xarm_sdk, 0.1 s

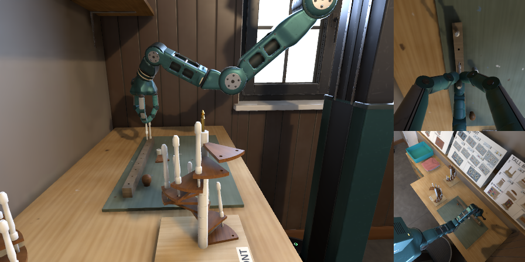R 638 -63 138, 0 -1 -100, -84 54 0, 1, tips 0 -9 152, 7 4 152, -8 5 152. Base. Camera 473 779 337, -3 -96 -28, -100 3 -1
arm.set_servo_cartesian([637.9, -63.3, 138.0, -179.7, -0.3, -123.0])
arm.set_gripper_position(7)
arm.move_thumb(0.0, -9.3, 151.8)
arm.move_index(7.1, 4.1, 152.1)
arm.move_middle(-8.0, 4.6, 152.1)
base.move(0.0, 0.0, 0.0)

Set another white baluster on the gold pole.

arm.set_servo_cartesian([635.6, -6.4, 147.9, -179.5, -0.7, -120.0])
arm.set_gripper_position(0)
arm.move_thumb(0.0, -2.2, 148.4)
arm.move_index(-3.8, -2.3, 145.1)
arm.move_middle(3.1, -1.9, 145.0)
